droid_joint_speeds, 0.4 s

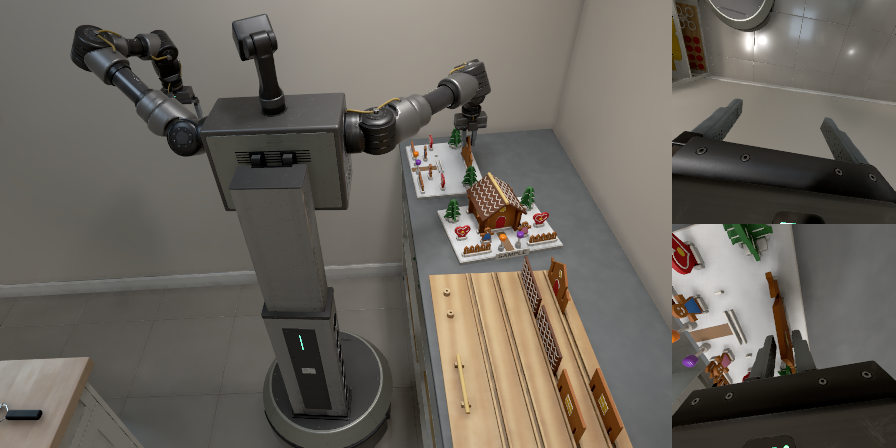R joints 91 49 -119 55 -67 16 -88, 558 -573 119, -1 0 -100, 12 -99 0, 24. L joints -31 130 24 114 -63 25 139, 441 453 333, 0 0 -100, 0 100 0, 110. Torso joints 905. Base. Camera -1049 -329 1189, 73 14 -67, 10 -99 -10

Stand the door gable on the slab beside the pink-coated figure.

[0.36, 0.21, 0.00, 0.37, -0.27, -0.09, -0.18, 0.79, 0.00, 0.00, 0.00, 0.01, 0.00, 0.00, 0.01, 0.00, 0.000, 0.000, 0.000, 0.000]
